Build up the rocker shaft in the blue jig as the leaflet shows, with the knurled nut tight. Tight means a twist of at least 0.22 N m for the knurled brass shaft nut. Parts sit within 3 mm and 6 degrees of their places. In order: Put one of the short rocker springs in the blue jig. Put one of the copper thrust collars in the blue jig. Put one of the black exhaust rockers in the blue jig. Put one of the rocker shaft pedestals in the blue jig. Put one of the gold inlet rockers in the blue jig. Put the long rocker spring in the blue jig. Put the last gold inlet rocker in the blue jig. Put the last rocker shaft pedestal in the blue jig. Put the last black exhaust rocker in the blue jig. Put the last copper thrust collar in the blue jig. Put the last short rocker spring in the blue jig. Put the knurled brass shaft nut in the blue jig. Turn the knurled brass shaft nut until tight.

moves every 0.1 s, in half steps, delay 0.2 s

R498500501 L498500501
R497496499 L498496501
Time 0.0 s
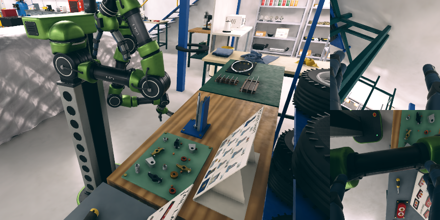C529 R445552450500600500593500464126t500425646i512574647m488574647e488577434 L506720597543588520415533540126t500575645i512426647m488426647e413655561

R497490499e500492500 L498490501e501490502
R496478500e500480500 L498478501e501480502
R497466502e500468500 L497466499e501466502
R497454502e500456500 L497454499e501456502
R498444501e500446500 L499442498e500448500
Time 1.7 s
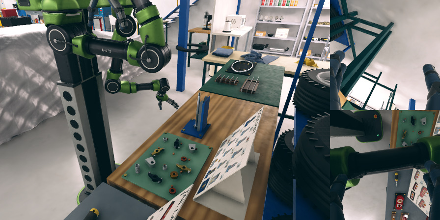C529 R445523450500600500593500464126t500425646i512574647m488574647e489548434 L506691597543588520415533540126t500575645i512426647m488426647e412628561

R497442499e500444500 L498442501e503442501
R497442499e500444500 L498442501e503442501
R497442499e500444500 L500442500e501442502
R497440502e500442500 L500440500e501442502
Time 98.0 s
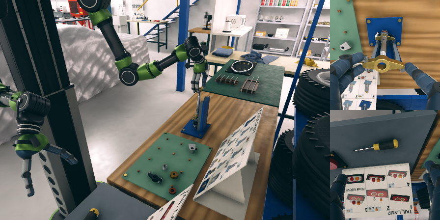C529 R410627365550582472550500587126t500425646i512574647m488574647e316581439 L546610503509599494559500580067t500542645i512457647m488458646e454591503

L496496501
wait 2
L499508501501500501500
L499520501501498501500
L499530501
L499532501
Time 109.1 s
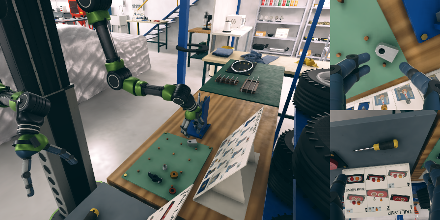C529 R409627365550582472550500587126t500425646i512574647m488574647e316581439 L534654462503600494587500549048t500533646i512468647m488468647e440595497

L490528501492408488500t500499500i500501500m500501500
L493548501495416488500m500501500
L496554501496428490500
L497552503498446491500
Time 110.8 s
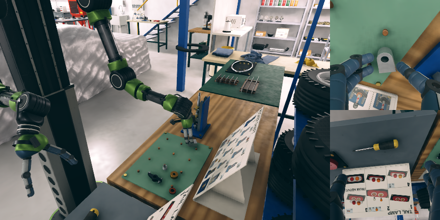C529 R409627365550582472550500587126t500425646i512574647m488574647e316581439 L532665462520598497515500599037t500528646i512473647m488473647e446593491

L499514501t500495500i500506500m500505500
L499508501t500495500m500505500
Lt500495500i500506500m500505500
Lt500495500i500506500m500505500
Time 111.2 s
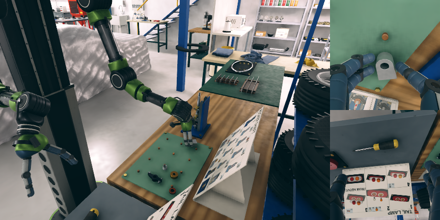C529 R410627365550582472550500587126t500425646i512574647m488574647e316581439 L532669462521598497515500599032t500525646i512476647m488476647e446592490

Lt500500499i500506500m500501500
Lt500496499i500503499m500503499
Lt500491497i500506497m500506498
L499496501t500485495i500508496m500509497
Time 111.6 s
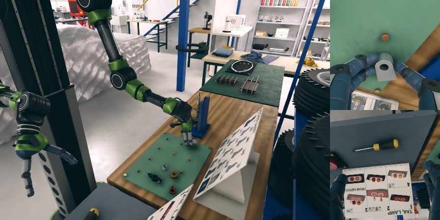C529 R409627365550582472550500587126t500425646i512574647m488574647e316581439 L532669462521598497515500599026t500523646i512480648m488479647e447592490

L497472503i500509496m500510497
L498442504500502500500i500510497
L503404516500510500500m500511497
L508378530500520500500
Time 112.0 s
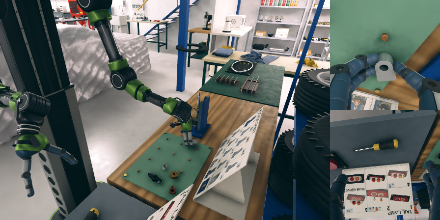C529 R410627365550582472550500587126t500425646i512574647m488574647e316581439 L532668462520598497515500599024t500521645i512481646m488479647e446592491

L514360546500530500500
L516354558500538500500
L520352565500542500500
L521354569501546499500
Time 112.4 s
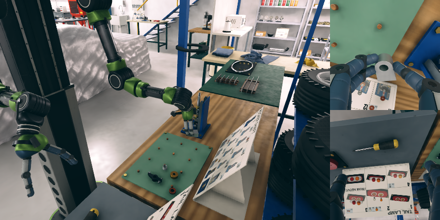C529 R409627365550582472550500587126t500425646i512574647m488574647e316581440 L533652466520598495523500597023t500521645i512481646m488479647e442594494

L524356572501548499500
L524360578501548499500
L528372590501544499500
L531388598501540499500
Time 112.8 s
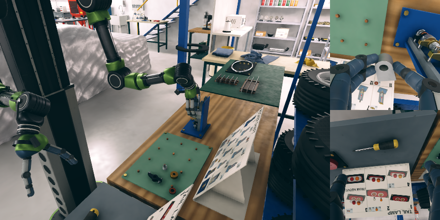C529 R409627365550582472550500587126t500425646i512574647m488574647e316581440 L536629476518598490546500589023t500521645i512481646m488479647e441595498

L532420603501534499500
L532452600501526499500
L527478585500516500500
L521492567
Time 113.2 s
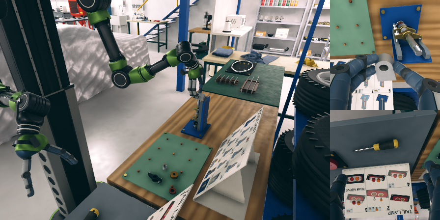C529 R409627365550582472550500587126t500425646i512574647m488574647e316581440 L541611490516598486565500576023t500521645i512481646m488479647e446594501

L512496540
hold
hold
L499498501501500499500
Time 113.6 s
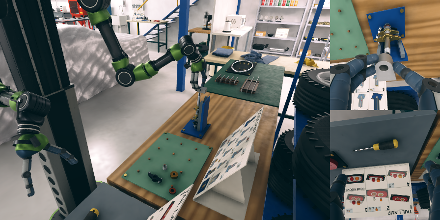C529 R410627365550582472550500587126t500425646i512574647m488574647e316581440 L545608502514598485570501571023t500521645i512481646m488479647e449593505

hold
hold
L497510503496500498500
L497522503493500498500
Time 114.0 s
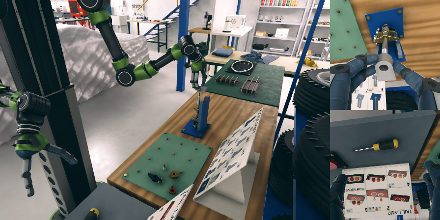C529 R410627365550582472550500587126t500425646i512574647m488574647e316581439 L546608502515598486570500571023t500521645i512481646m488479647e449593505

L496532504
L496536501t500488496m500512496
L497536500
L497538500
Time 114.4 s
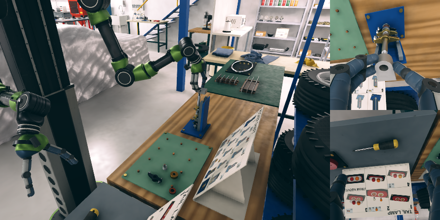C529 R410627365550582472550500587126t500425646i512574647m488574647e316581439 L546611503515597483570501571023t500521645i512481646m488479647e447594505

L497542500
L497544500
L497554500
L497562500
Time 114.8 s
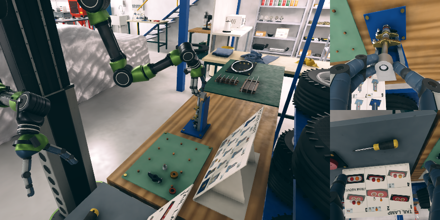C529 R410627365550582472550500587126t500425646i512574647m488574647e316581439 L546618503515597483570502571023t500521645i512481646m488479647e445594506

L497562500
L499554501t500491497i500507498m500509497
L499536501t500497499i500502499m500503499
Lt500501500i500499500m500499500
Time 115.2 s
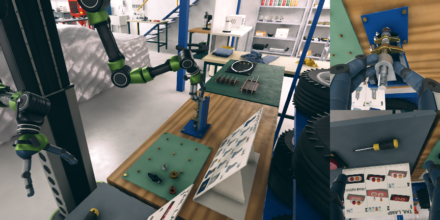C529 R409627365550582472550500587126t500425646i512574647m488574647e316581439 L546627502515597483570502571023t500521645i512481646m488479647e442595506

Lt500502500i500498500m500498500
Lt500503500i500497500m500497500
hold
L497498500
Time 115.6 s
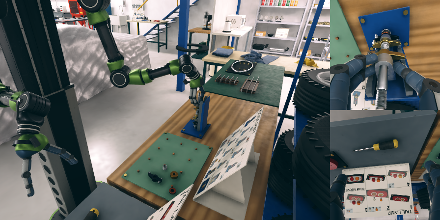C529 R409627365550582472550500587126t500425646i512574647m488574647e316581439 L546632503515597483570502571027t500522645i512479647m488478647e441595506

Li500498500
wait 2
Lt500501501
hold
L497498500
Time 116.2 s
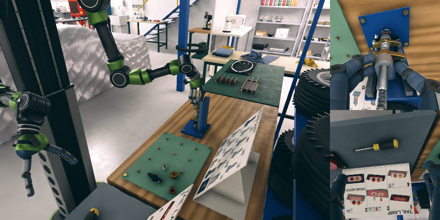C529 R409627365550582472550500587126t500425646i512574647m488574647e316581439 L545631503515597483570502571033t500526646i512476647m488475647e441595506

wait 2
L484476512
L467458523t500501500i500499500m500499500
L436456524501498501500
L410470510
L403496463503496503500i500499500
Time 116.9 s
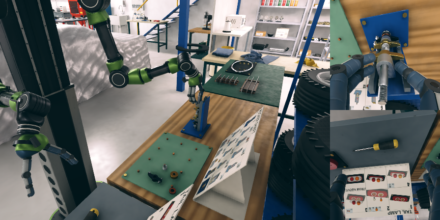C529 R410627365550582472550500587126t500425646i512574647m488574647e316581439 L543628504516597483570501571033t500526646i512476647m488475647e439596506

L409518415504494504500
L423534376505492506500
L428544358507492507500
L433546351507492507500
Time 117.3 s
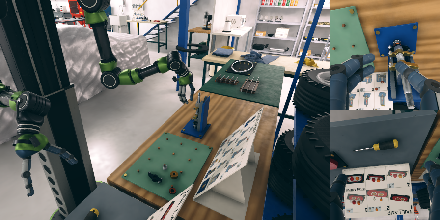C529 R409627365550582471550500587126t500425646i512574647m488574647e316581439 L529627498514598485568501573035t500527646i512475647m488475647e428598506

L435548351507492507500
L435548351507492507500
L436546351505490509500
L433546351505490509500
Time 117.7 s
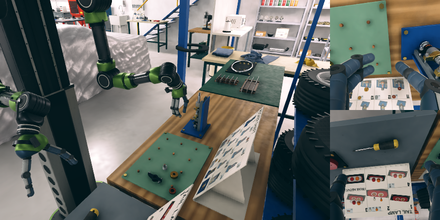C529 R409627365550582472550500587126t500425646i512574647m488574647e316581439 L519635475512599490565500576035t500527646i512475647m488475647e425598505

L434546350505490509500
L434548350505490509500
L436546351505492509500
L436546351505492509500
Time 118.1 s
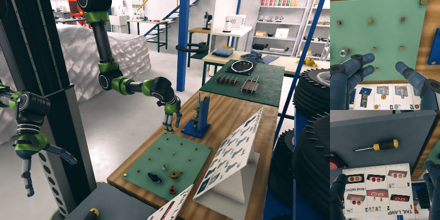C529 R409627365550582472550500587126t500425646i512574647m488574647e316581439 L508642452508599494560500580035t500527646i512474647m488475647e429597499

L436546351505492509500
L435546354505492509500
L438546360504492507500
L443546375502494506500
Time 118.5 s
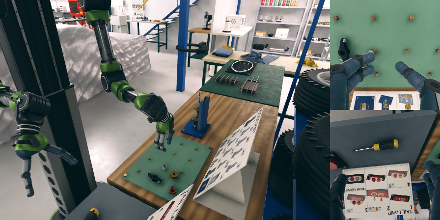C529 R409627365550582472550500587126t500425646i512574647m488574647e316581439 L499650428504600498557500582035t500527646i512474647m488475647e435594487

L451546396501496504500
L464546425
L476542452500498503500
L486530475
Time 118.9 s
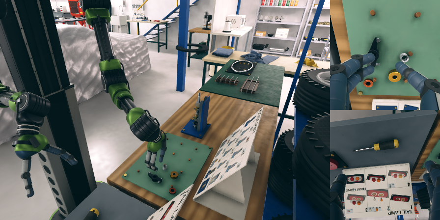C529 R409627365550582472550500587126t500425646i512574647m488574647e316581439 L490658408501600500554499584035t500527646i512474647m488475647e439588470

hold
hold
hold
hold
